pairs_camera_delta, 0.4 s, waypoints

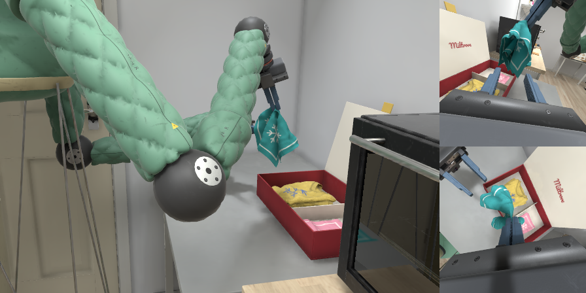R 152 -113 1081, 35 80 50, 94 -31 -17, 2. L 106 -39 1228, 50 26 -83, -87 12 -48, 50. Base. Camera 506, 1 -97 -26

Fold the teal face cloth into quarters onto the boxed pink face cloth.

R: position x=-38 y=-9 z=+16 rotation rx=+2.6 ry=+3.0 rz=-1.8 grip=+1 | L: position x=-37 y=+9 z=+15 rotation rx=-2.5 ry=-3.3 rz=-2.4 | base forward=+0 left=+0 turn_left=+0.0
